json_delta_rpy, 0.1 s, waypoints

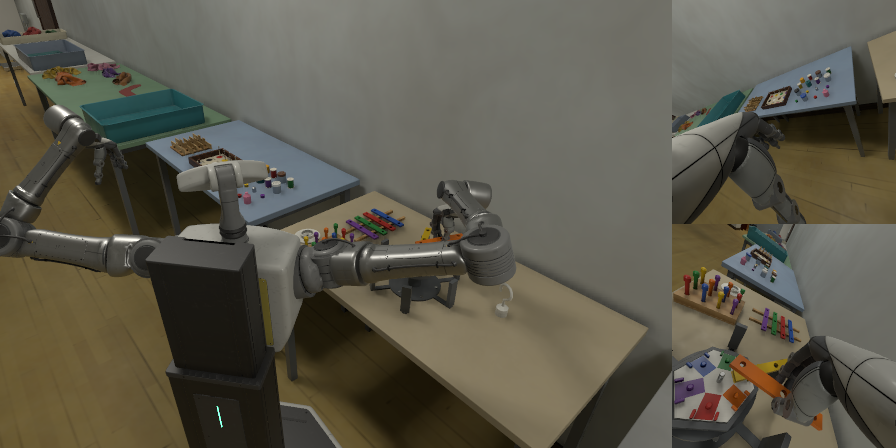R 436 -523 156, 0 1 -100, 87 50 0, 17, tips 16 34 134, 25 68 135, 7 67 135, -11 47 60. L 358 536 342, 0 0 -100, -100 0 0, 104, tips 9 10 133, 25 -112 135, 7 -113 135, -11 -113 131. Base. Camera -814 -416 952, 84 16 -52, 18 -98 -1

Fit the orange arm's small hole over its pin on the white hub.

{"right": {"position": {"x": -14.4, "y": -23.9, "z": -8.0}, "rotation": {"roll": -0.5, "pitch": 0.1, "yaw": -5.6}, "grip": 0.01, "thumb": {"thumb_x": 0.0, "thumb_y": 15.5, "thumb_z": -5.0}, "index": {"index_x": -1.0, "index_y": -7.2, "index_z": -2.1}, "middle": {"middle_x": -1.1, "middle_y": -9.1, "middle_z": -4.1}, "ring": {"ring_x": 0.0, "ring_y": -0.6, "ring_z": 0.1}}, "left": {"position": {"x": 0.3, "y": 0.6, "z": -0.4}}, "base": {"forward": -0.1, "left": 0.2, "turn_left": 0.0}}
